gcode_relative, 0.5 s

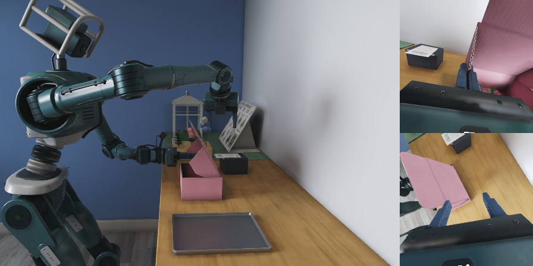R 597 -101 286, 15 51 -85, 97 -26 1, 72. L 513 119 118, 100 0 -1, 0 -100 0, 2. Base. Camera 424 -1323 473, 7 98 -18, 100 -7 1

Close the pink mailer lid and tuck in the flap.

T1 G91 G1 X-41.9 Y102.4 Z-23.4 A-3.8 B1.4 C15.0 S71.7
T2 G91 G1 X0.0 Y0.0 Z0.0 A0.0 B0.0 C0.0 S0.0
